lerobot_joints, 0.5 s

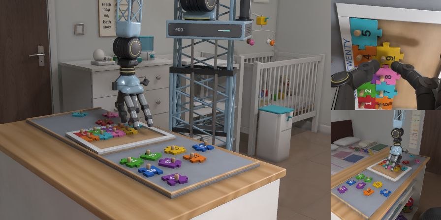R joints 16 54 -1 121 4 5 -77, 550 -153 69, 0 -1 -100, 57 83 0, 20, tips 0 -24 176, 30 109 169, 0 20 178, -30 107 170. Torso joints 766. Base. Camera 1973 451 480, -93 -29 -24, -30 95 1
{"j1.pos": 16.3, "j2.pos": 54.4, "j3.pos": -0.8, "j4.pos": 120.8, "j5.pos": 4.3, "j6.pos": 4.8, "j7.pos": -76.7, "grip.pos": 13, "thumb_x.pos": 0.0, "thumb_y.pos": -23.5, "thumb_z.pos": 175.8, "index_x.pos": 30.3, "index_y.pos": 108.8, "index_z.pos": 169.2, "middle_x.pos": 0.0, "middle_y.pos": 19.9, "middle_z.pos": 177.5, "ring_x.pos": -30.3, "ring_y.pos": 106.6, "ring_z.pos": 170.2, "t1.pos": 765.7, "forward.pos": 0.0, "left.pos": 0.0, "turn_left.pos": 0.0}

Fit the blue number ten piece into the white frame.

{"j1.pos": 6.6, "j2.pos": 54.2, "j3.pos": -2.9, "j4.pos": 110.7, "j5.pos": 7.9, "j6.pos": 15.2, "j7.pos": -74.5, "grip.pos": 14, "thumb_x.pos": 0.0, "thumb_y.pos": -23.6, "thumb_z.pos": 175.7, "index_x.pos": 30.3, "index_y.pos": 123.7, "index_z.pos": 158.0, "middle_x.pos": 0.0, "middle_y.pos": 21.7, "middle_z.pos": 178.3, "ring_x.pos": -30.3, "ring_y.pos": 123.8, "ring_z.pos": 157.6, "t1.pos": 764.7, "forward.pos": 0.1, "left.pos": 0.0, "turn_left.pos": 0.0}
